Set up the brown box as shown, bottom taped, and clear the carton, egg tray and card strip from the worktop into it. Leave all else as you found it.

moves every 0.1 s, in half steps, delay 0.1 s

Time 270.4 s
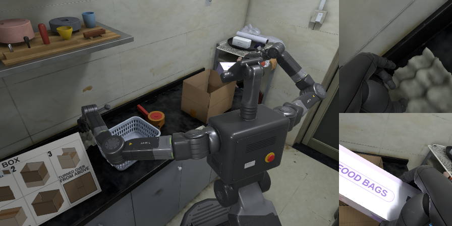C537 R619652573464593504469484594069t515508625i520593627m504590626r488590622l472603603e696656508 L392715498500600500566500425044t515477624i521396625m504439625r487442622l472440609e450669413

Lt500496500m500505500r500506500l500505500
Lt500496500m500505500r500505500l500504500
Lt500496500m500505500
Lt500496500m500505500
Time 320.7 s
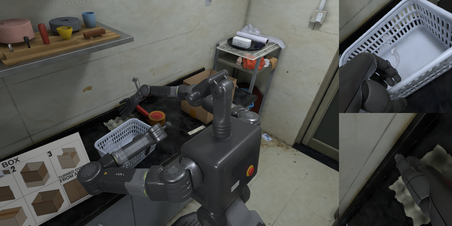C537 R425700530417520448483579559030t555604574i527643596m504653602r482645597l461621588e541660507 L472710452497600503579504438031t515476625i521430626m504430625r488429622l472427609e434677385

Lm500493500l500493500
Rr496503497
hold
hold
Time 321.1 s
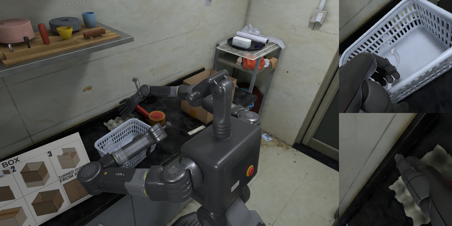C537 R425700530417520448483579559030t555604574i527643596m504653602r482645598l461621588e541660507 L472710452497600503579504438045t514483625i521423626m504423625r488422622l472420609e434677385

Rr496503495
Rr496503496
R504498498r496504495 L501486499e497478503
R504486498r496503496 L501452499e492442509
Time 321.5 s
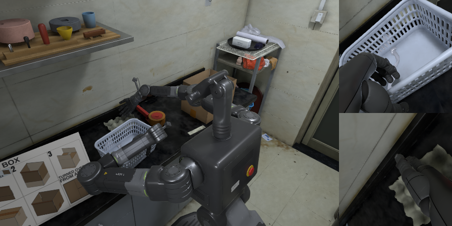C537 R425700530417520448483579559030t555604574i527643596m504653602r482645598l461621588e541660507 L472709452497600503579504438045t514483625i521423626m504423625r488422622l472420609e434676385

R506474500r497501498 L501422501e488412513
R506466500r499500500 L501414501e492402509
R506466500500502500500r502500500 L497424506500496497500e496410502
R507470498503502497500r503500500 L489438514501492493500e498428493
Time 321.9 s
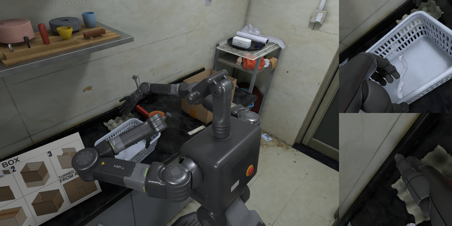C537 R425696531417520448483580558030t555604574i527643596m504653602r479645597l461621588e541657508 L472694453497600503579504439045t514483625i521423626m504423625r488422622l472420609e432661387

R510480498503502494500 L479456527504488487500e501446490
R511486500501502493500 L468476542507482484500e498460487
R513492498503502491500 L463492550508478480500e498488496
R514492500504504490500 L459498555511476477500e500510503
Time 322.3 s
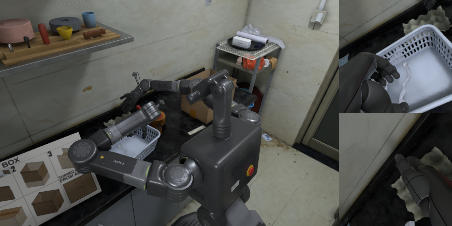C537 R427692531417525450488579560030t555604574i527643596m504653602r482645598l461621588e543652509 L466687460507600506585497448045t514483625i521423626m504423625r488422622l472420609e432648385

R516494501504504490500 L459500555511476477500
R517494500504502490500 L459502555511476477500
R517494500504502487500 L459504557511476477500
R517492500504504487500l500499500e496474493 L459504557511474477500
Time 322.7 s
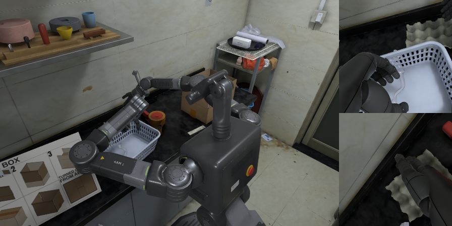C537 R430692531418533453495578562030t555604574i527643596m504653602r482645598l460621588e544647509 L457687473523596516592484463045t514483625i521423626m504423625r488422622l472420609e432651387

R516494498504504490500 L459502555509474479500
R517494500504504490500 L459502555509476479500
R517496502503502489500l499504495 L460504556511476477500
R516494501503502489500 L460504556511474477500e510512527
